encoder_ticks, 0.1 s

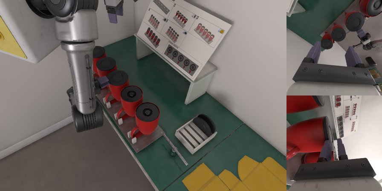R joints -23 9 -49 85 -105 -86 26, 219 -128 981, 85 -52 0, 0 0 100, 20. L joints 94 -2 -107 94 94 -72 -169, 422 -119 1252, 0 0 -100, -99 -12 0, 71. Torso joints 644. Base. Camera -322 -588 1691, 58 25 -78, 40 -92 0
1785,2147,1494,3019,852,1071,2343,20,3122,2028,828,3113,3113,1224,126,71,644,0,0,2048

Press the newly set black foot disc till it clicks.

1788,2149,1496,3021,855,1074,2342,20,3122,2028,828,3113,3113,1223,126,71,644,0,0,2048
